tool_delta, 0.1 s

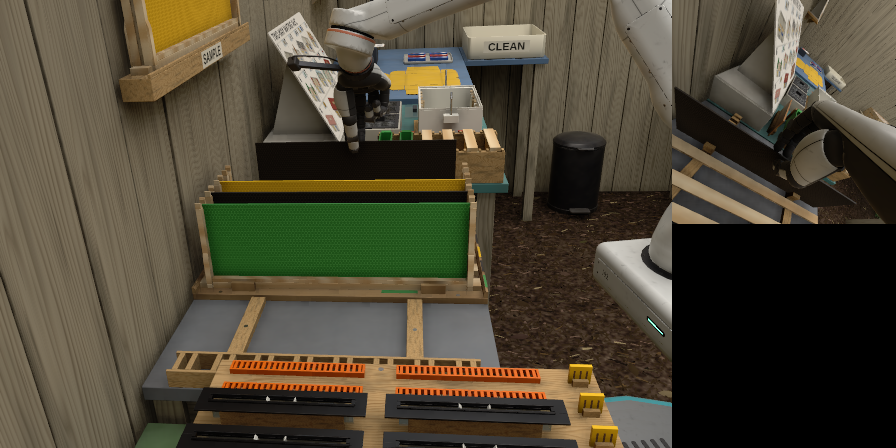R 18 395 1276, 2 100 9, 11 -9 99, 13, tips 21 49 176, 33 83 178, 9 83 177, -14 57 94, -30 55 84. Base. Camera 537, -2 42 91, 100 5 0

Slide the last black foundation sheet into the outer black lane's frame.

R499500504500500500493t500503500i500495500m500496500r500500499l500500500 B500500500
